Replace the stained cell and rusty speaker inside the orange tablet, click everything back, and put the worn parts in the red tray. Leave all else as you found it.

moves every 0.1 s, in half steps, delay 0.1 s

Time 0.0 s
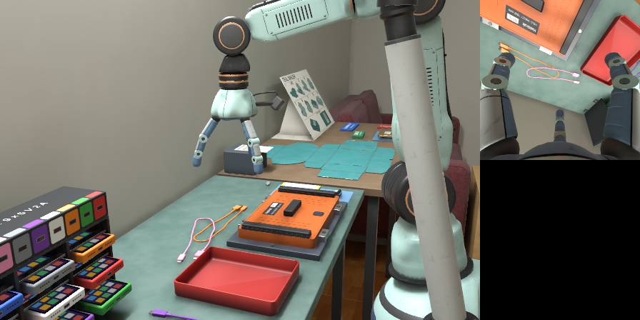C515 R499564487501600500456500410142t500418647i571541647m429541647e585487484

hold
B495498503
B483492510
B470485518
B462481523
B462481523
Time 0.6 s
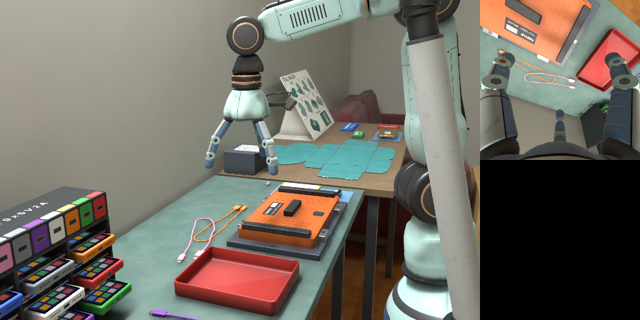C515 R511564483501600500460500408142t500418647i571541647m429541647e597487484

B471486517
B487494508
hold
hold
hold
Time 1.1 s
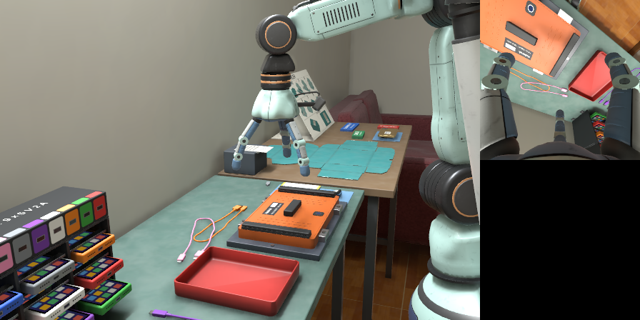C515 R519564481501600500463500407142t500418647i571541647m429541647e605487485

hold
hold
hold
hold
R500502500
Re496486498
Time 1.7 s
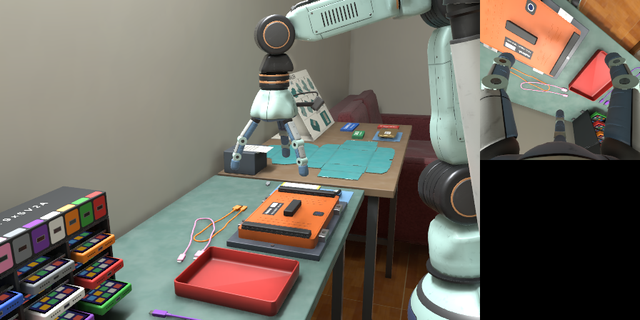C515 R519564481501600500463500407142t500418647i571541647m429541647e605487485

Re495476496
Re494470495
Re491468494
Re491464494
Re488460493
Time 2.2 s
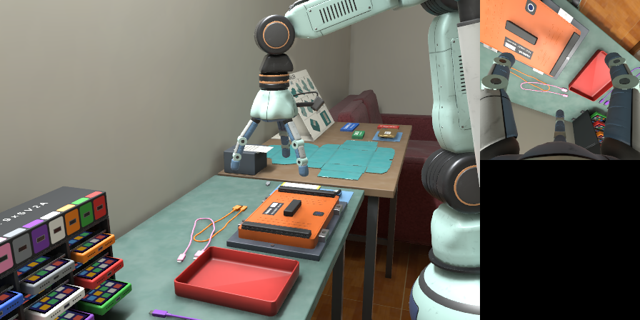C515 R519564481501600500463500407142t500418647i571541647m429541647e603479483

Re487458495
Re487458495
Re485460496
Re485462496
Re486464497
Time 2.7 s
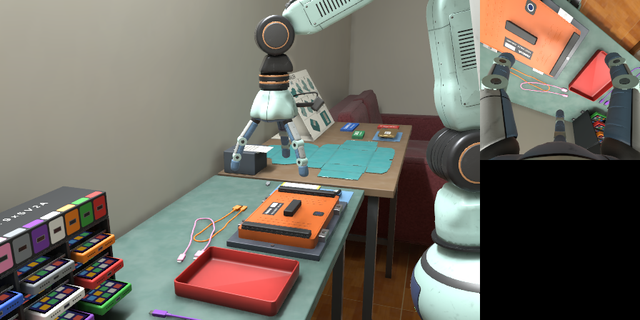C515 R519565481501600500463500407142t500418647i571541647m429541647e599468482

Re486468497
Re487472499
R500498500e489476498
Re492480498
hold
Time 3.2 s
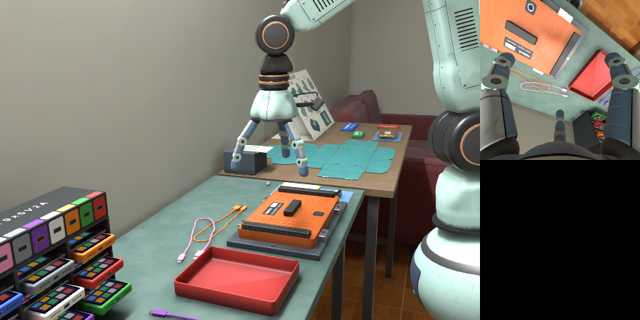C515 R519564481501600500463500407142t500418647i571541647m429541647e596460482

hold
hold
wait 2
Rt500504500i496498500m504498500
R500502500t500512500i490494500m510494500
R500504500i490494500m510494500
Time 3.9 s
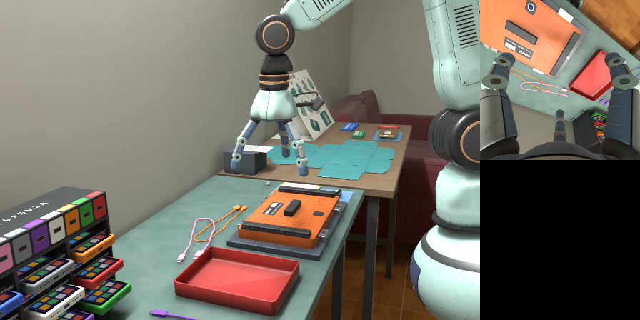C515 R519564481501600500463500407142t500421647i568539647m432539647e596460482

R499506498t500509499i491495499m509495499
R499508498t500506500i491495500m509495500
R500508500t500506500i490495500m510495500
R500508500t500506500i490494500m510494500
R501510497t500507500i490494500m510494500
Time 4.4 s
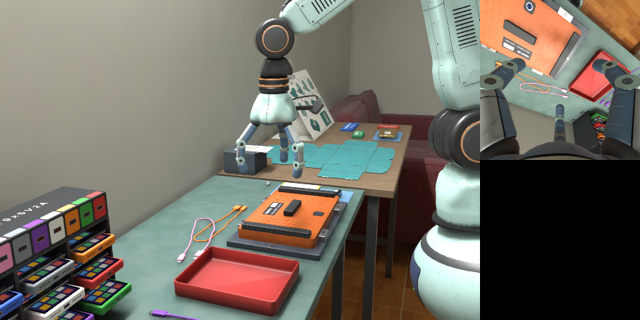C515 R519566480501600500463500407107t500436647i552530647m448530647e595461482

R501512497t500507500i490494500m510494500
R501514497t500508500i490494500m510494500
R499516498t500508500i490494500m510494500
R499516498t500509500i490494500m510494500
R502518499t500509500i489494500m511494500
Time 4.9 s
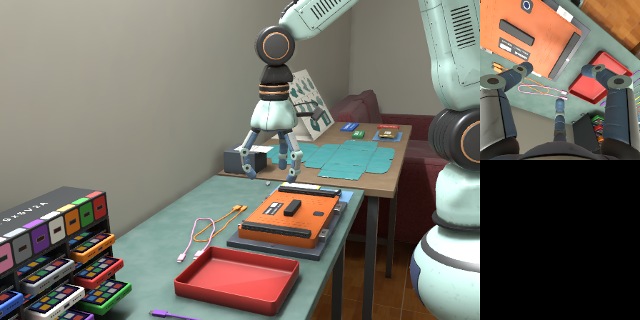C515 R519570480501600500463500407076t500448647i537521647m463521647e592461482

R501520497t500511500i489494500m511494500
R501520497t500512500i495497500m505497500
R501522497t500512500i495497500m505497500
R501522497t500512500
R501522497t500505499i492495498m508495498
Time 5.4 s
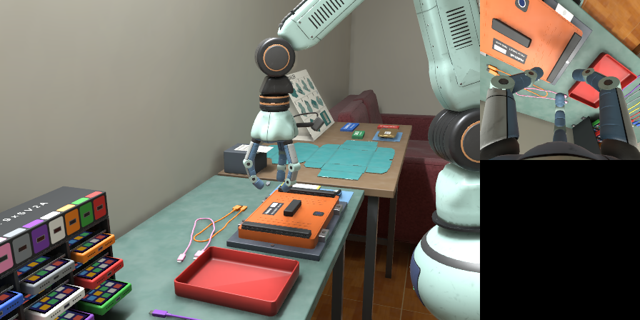C515 R520576479501600500463500407047t500465647i526515647m474515647e589462482

R499522496t500517493i477486488m523486488
R499524496t500503500i501501500m499501500
R501524497
R501522497
R501522497501502502500
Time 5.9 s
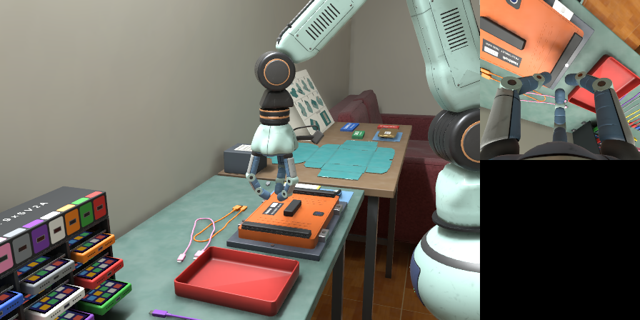C515 R520583478501600500463500407037t500473646i522513646m478513646e585463482

R501522497
R499522498i501500500m499500500
R499520498
R501518497
R502516499
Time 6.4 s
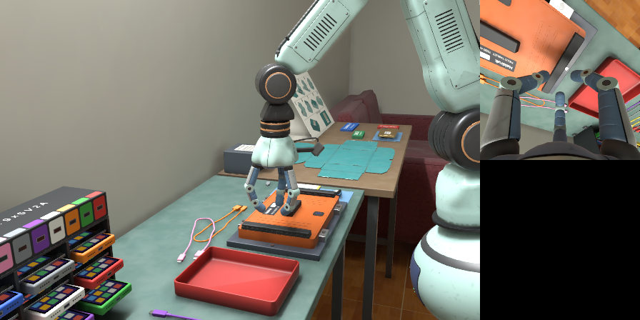C515 R519588478500600501462501407040t500473647i524514646m476514646e581464481

R502514499
R499514498498500501500
R499512498
R500512500
R502510499
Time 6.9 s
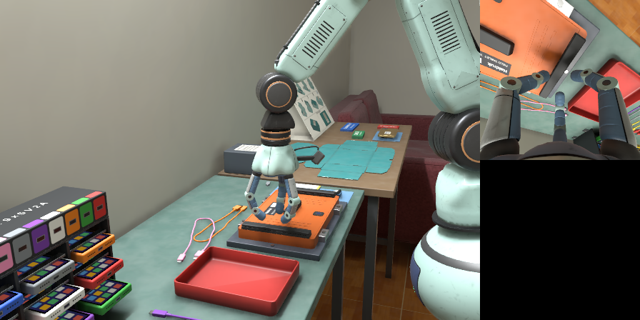C515 R520592477500600500462500407040t500473647i524514646m476514646e579465481

R501508497
R499506498
R500506500
R500504500
R500504500
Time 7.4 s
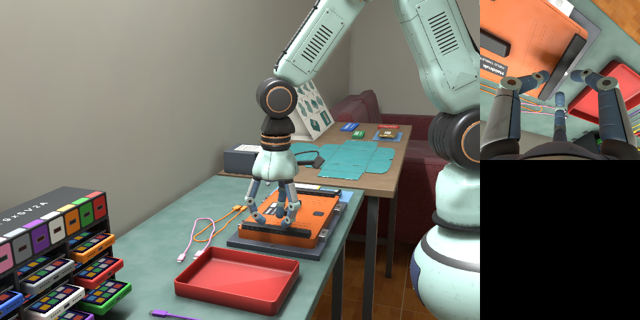C515 R520594477500600500462500407040t500473647i524514646m476514646e578466481

hold
hold
hold
R500510500
R498522501
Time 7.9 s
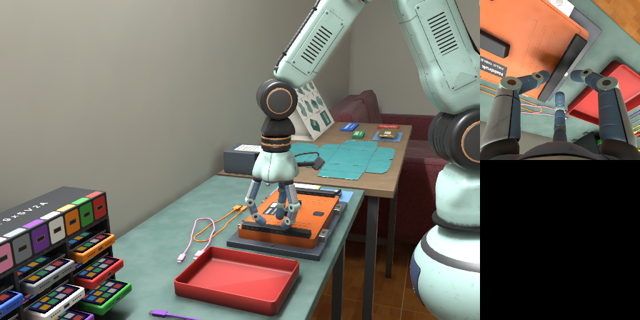C515 R520595477500600500462500407040t500473647i524514646m476514646e577466481

R498524501
R500520500
hold
hold
hold
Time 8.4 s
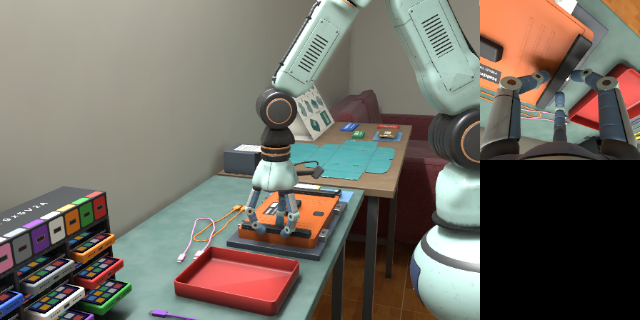C515 R520599477500600500462500407040t500473647i524514646m476514646e574468481

Rt500511500i490494500m510494500
hold
Rt500504498i495497498m505497498
R499502498t500516491i481488487m519488487
Rt500530480i466479471m534479471
Rt500538472i462476462m538476462
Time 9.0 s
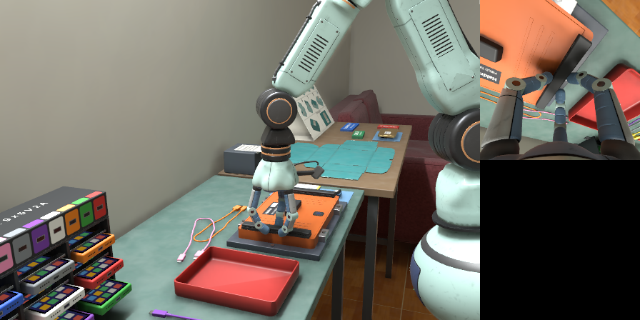C515 R520599477500600500462500407018t500479646i512510643m488510643e573468481

Rt500537473i471478468m529478468
Rt500538473i471477468m529477468
hold
hold
hold
hold
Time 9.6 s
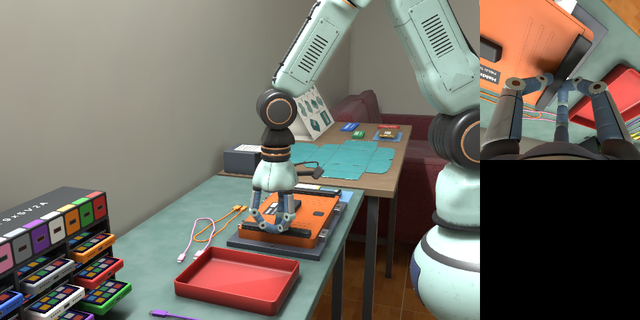C515 R520599477500600499462499407012t500480645i505509641m494509641e573468481

R500496500
R500494500
R500490500
R500486500
R500488500
R500492500m529476467
R500490500
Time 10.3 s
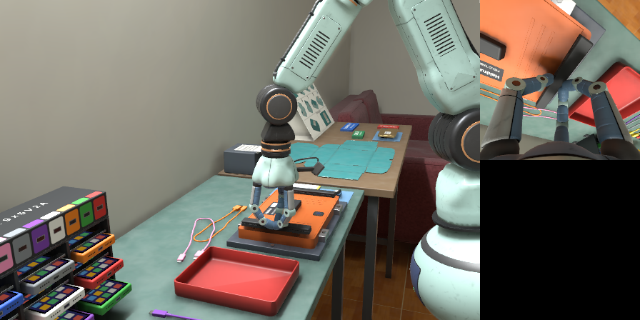C515 R520596477500600500462500407012t500481645i505510641m494510641e575467481

R500488500
R500488500
R500486500
R500488500
hold
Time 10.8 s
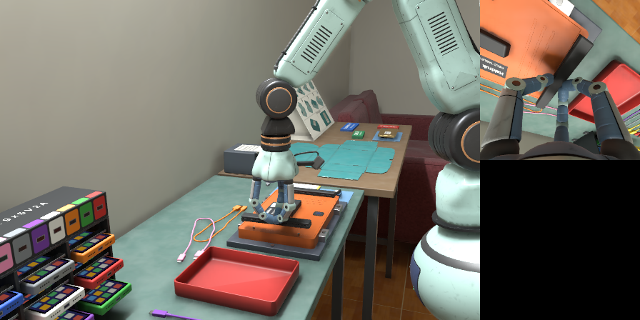C515 R520593477500600500462500407012t500481645i505510641m494510641e578466481

hold
hold
R494486502500504500500
R485474503500510500500
R466480507500520500500
R448492509502530499500
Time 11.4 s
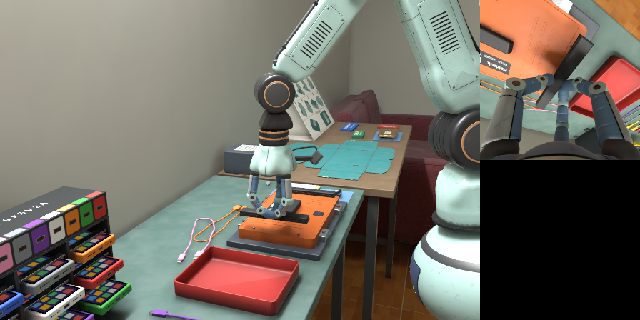C515 R516590478500600500455500411012t500481645i505510641m494510641e578466481

R439500510502536499500
R439500510500538500500
R440500512500538500500t500536474
R437500511501538502500
R437500511501536502500
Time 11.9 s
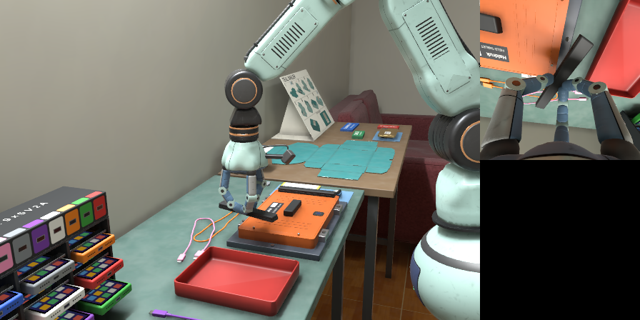C515 R501589480501600501429501429012t500481645i505510641m494510641e566472482

R439500510501536502500
R437500511501538502500
R437500511501538502500
R439500513501538502500
R440500512501536502500
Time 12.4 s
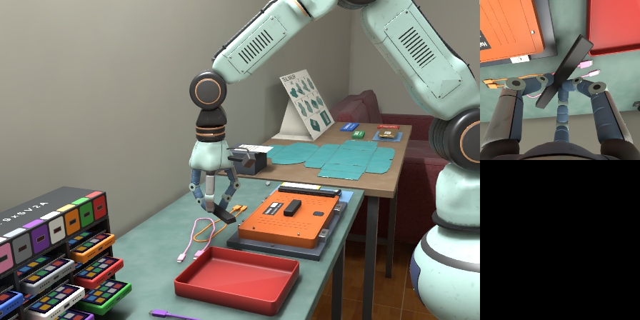C515 R482590484501600502408501462012t500481644i505510641m494510641e555480482

R439500510499536503500
R438500509499538503500
R439500510501538502500
R440500512501536502500
R437500511501536502500
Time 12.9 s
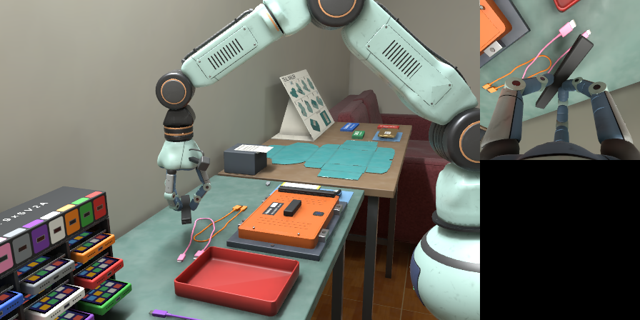C515 R465589487500600502400500496012t500481644i505510641m494510641e544490483

R437500511501538502500
R439500510501538502500
R440504512499536503500
R445518511499532503500
R452536508501528502500
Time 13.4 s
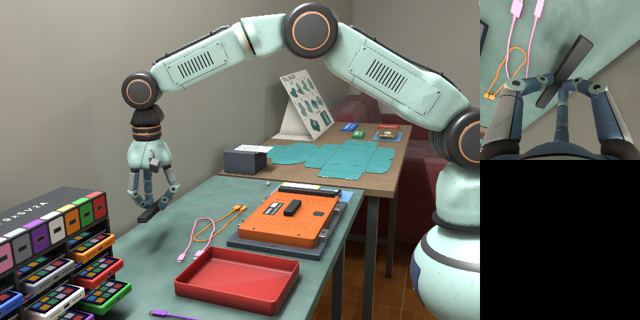C515 R450590489500600503404500527012t500481644i505510641m494510641e533506484

R472554505501516502500
R488562501501506502500
R498556501
R500546500
R500532500
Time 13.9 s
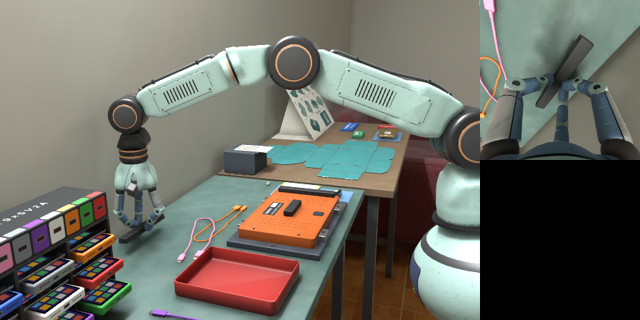C515 R445604490500600503407499537012t500481644i505510641m494510641e528516484

R500522500t500529483i476482477m524481477
R500510500t500510496i491493494m509493494
Rt500499500i501500500m499500500
Rt500497500i503501500m497501500
Rt500496499i504502500m496502500
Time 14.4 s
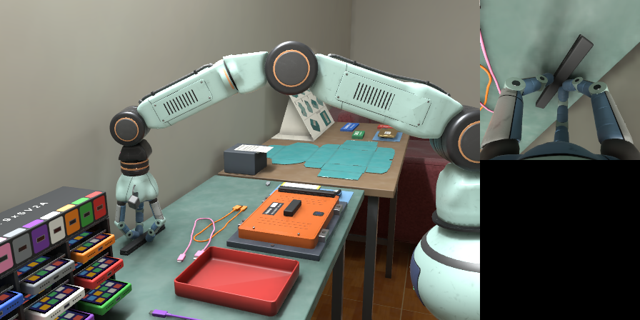C515 R445608490500600503407499537016t500478645i506511641m493511642e528517484

Rt500492500i512503503m489503503
Rt500492501i515503504m487503504
Rt500497502i513502505m488502504
Ri508501503m492501502
Ri504501502
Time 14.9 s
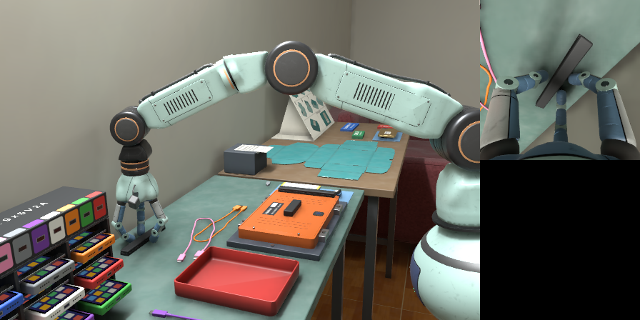C515 R445608490500600503407499537038t500471646i521514646m479514645e528517484

Ri503500501m497501501
Ri502500500
Rt500499500
R500498500m499500500
R500484500
R500464500
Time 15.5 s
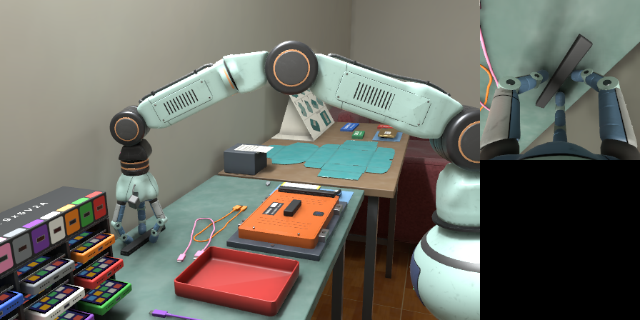C515 R445606490500600503407499537042t500471647i525514646m475515646e528516484

R503440501
R509424503500498500500t500501500i499500500
R532434515500486500500t500506498i493496498m507496498
R560454527499474498500t500501500i499500500m501500500
R575478536499466498500
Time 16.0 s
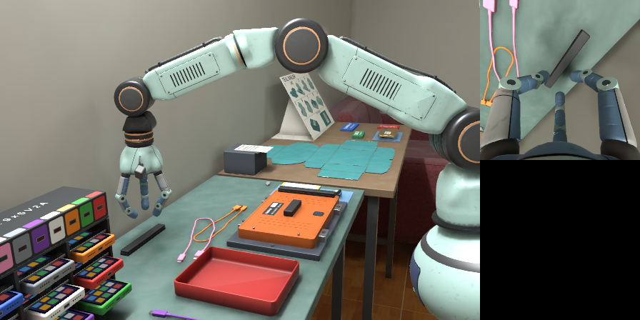C515 R454591494499600503403499524036t500473646i522513646m478513646e535502485

R582492538499464498500m498501501
R582500538501462497500
R582500538501462497500
R582500538501462497500
R583500540499462498500
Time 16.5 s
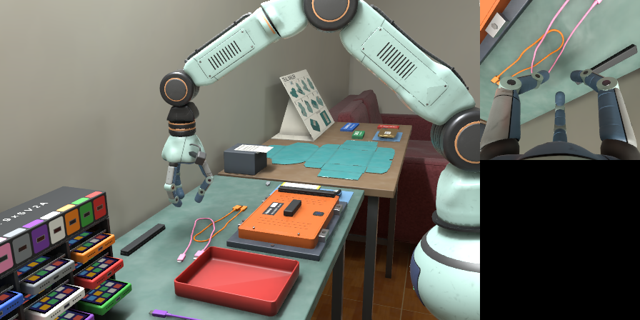C515 R477590505499600502401500488040t500472647i524514646m476514647e550485490

R583500540499462498500
R581500537501464497500
R581500537501464497500
R583500540501462497500
R583500540501462497500
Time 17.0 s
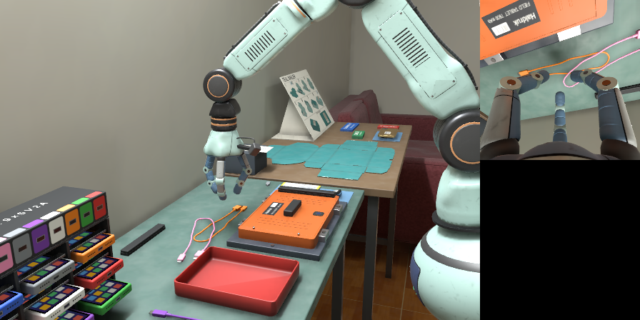C515 R499590515500600501411500455040t500472647i524514646m476514647e564475493

R582500538499462498500
R581500537499462498500
R582500538501462497500
R585500539501462497500
R582500538502462499500
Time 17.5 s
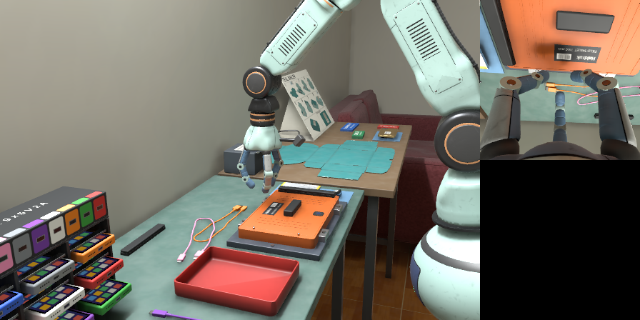C515 R522590526500600500432500426040t500472647i524514646m476514647e576468494

R582500538502462499500
R582500538499462498500
R579500538499464498500
R571504534502468499500
R549516522502478499500
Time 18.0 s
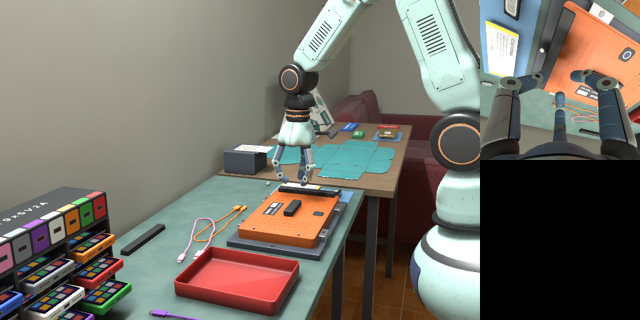C515 R542591535499600500459500409040t500472647i524514646m476514647e585465493

R522526511501488497500
R507520503
hold
R500500500
hold
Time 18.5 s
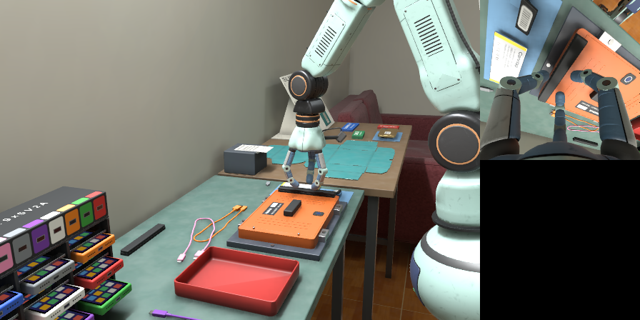C515 R544594536500600500462500408040t500472647i524514646m476514647e584466495

hold
hold
hold
R497500499
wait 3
R502512499
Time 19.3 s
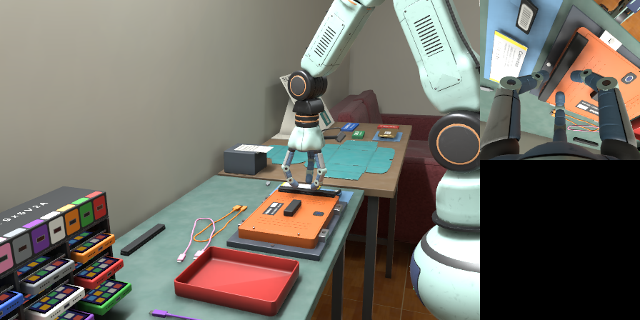C515 R544594536500600500462500408040t500472647i524514646m476514647e584466495

R502522499498500501500
R499524498
R500518500
R500510500
hold
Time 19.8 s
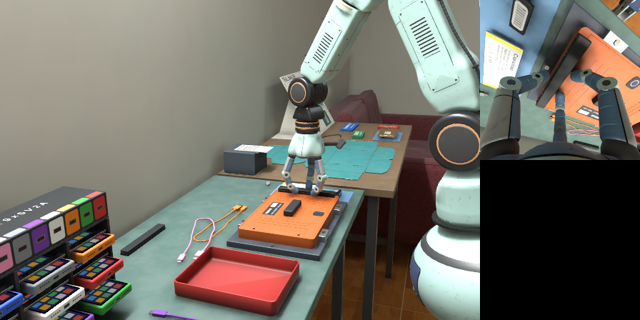C515 R544599536500600499462499408040t500472647i524514646m476514646e581467498

hold
Rt500512500i490494500m510494500
hold
Rt500504498i495497498m506497498
Rt500516491i481488488m520488488
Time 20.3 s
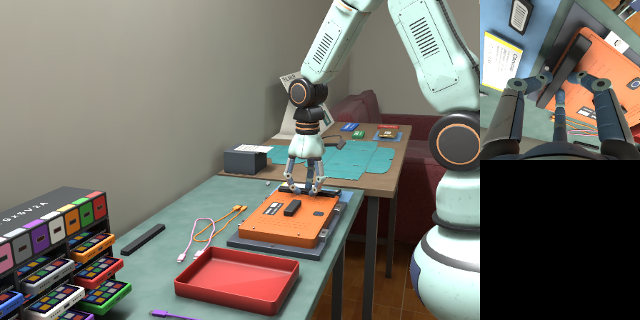C515 R544599536500600499462499408027t500478648i518511647m482511647e581467498

Rt500531480i466479471m535479470
Rt500538472i462476461m538475460
Rt500538471i473477470m527476470
Rt500540471i473475471m526475472
Rm526474471
Rt500538473i474474471m525474471
hold
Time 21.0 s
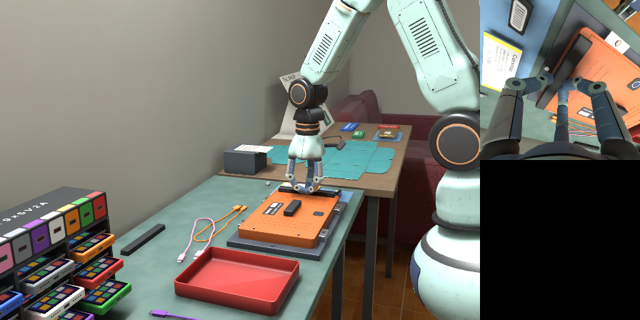C515 R544599536500600499462499408012t500480645i506509641m495509641e581467498

hold
R500498500t500539472i475473470m524473471
R500494500
R500490500i475473471m523472472
R500486500
R500482500t500539471i476472471m522472472
R500488500
R500492500i477472472m521471473
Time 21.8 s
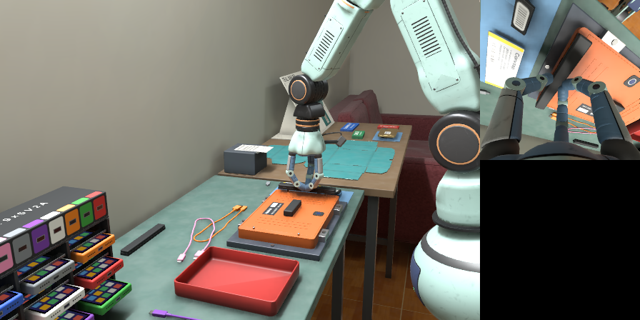C515 R544596536500600499462499408011t500480645i506509642m495509641e582466496

R500490500
R502488499i478472473m520471474
R500486500t500538473i470477465m530477465
R500488500
hold
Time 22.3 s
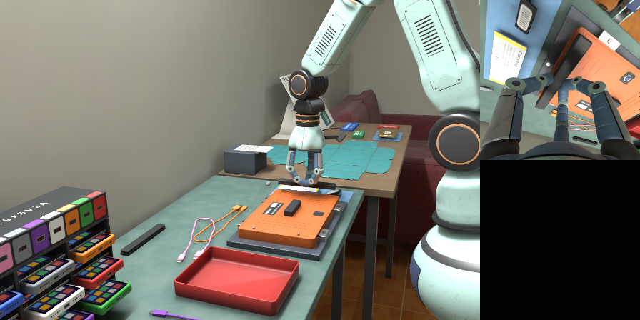C515 R544593536500600499462499408012t500480645i505509641m496509641e584465495

hold
hold
R496486505
R489474515
R470480538
R453492562
